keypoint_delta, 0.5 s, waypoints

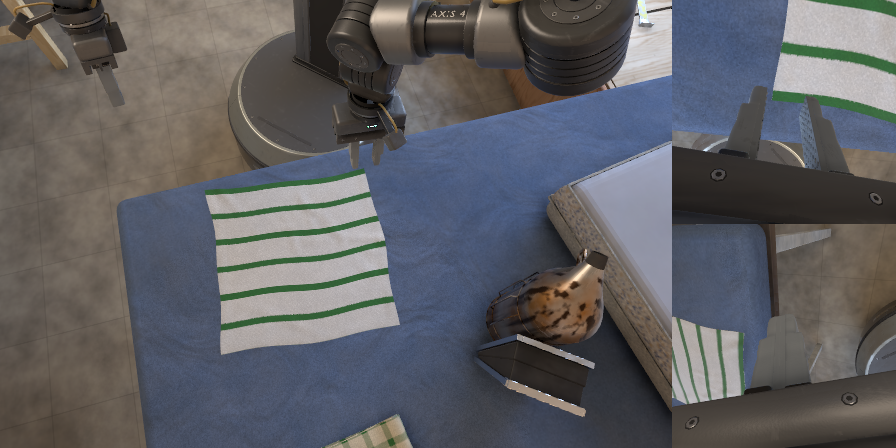R -344 670 466, 7 92 -39, -43 38 82, 0. L 79 733 394, 4 98 -20, -98 0 -19, 28. Camera 803, 3 94 34, 100 -4 0

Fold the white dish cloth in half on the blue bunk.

R495512505501496492499501499 L500500500
